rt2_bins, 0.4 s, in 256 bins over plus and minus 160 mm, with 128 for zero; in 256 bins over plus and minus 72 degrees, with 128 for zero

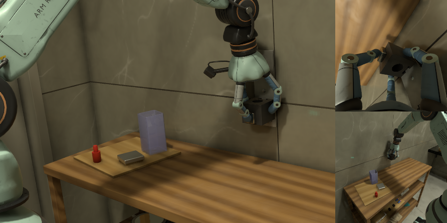R 568 -140 141, 21 1 -98, 98 2 21, 57, tips 0 -36 144, 34 18 145, -31 18 145. Base. Camera -345 -784 448, 67 70 -25, 70 -71 -10

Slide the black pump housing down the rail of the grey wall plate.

0 127 128 122 128 128 128 181 128 129 127 130 125 129 125 126 129 128 128 128
